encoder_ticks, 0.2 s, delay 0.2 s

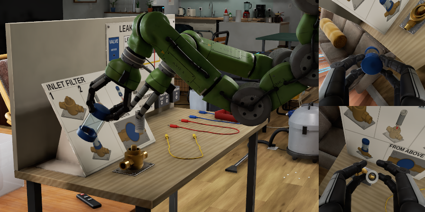R joints -32 0 61 46 149 84 -105, 618 111 174, 56 23 -80, 39 -92 1, 20, tips 18 -18 147, 18 18 147, -18 20 147, -18 -20 147. L joints 17 -1 42 92 136 125 153, 576 353 225, 50 16 -85, -69 -52 -51, 31, tips 18 24 145, 18 -23 145, -18 -23 146, -18 23 145. Torso joints 787. Base. Camera -163 1387 511, 47 -86 -21, -88 -48 0
1680,2052,2743,2576,3746,3006,856,20,18,-18,147,18,18,147,-18,20,147,-18,-20,147,2243,2037,2522,3090,3595,3467,3791,31,18,24,145,18,-23,145,-18,-23,146,-18,23,145,787,0,0,2048

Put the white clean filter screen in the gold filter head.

1635,2098,2704,2522,3774,2938,889,20,18,-18,147,18,19,147,-18,6,143,-18,-5,142,2242,2042,2512,3098,3592,3472,3788,16,18,10,140,21,-5,139,-15,-4,139,-15,5,139,788,0,0,2048
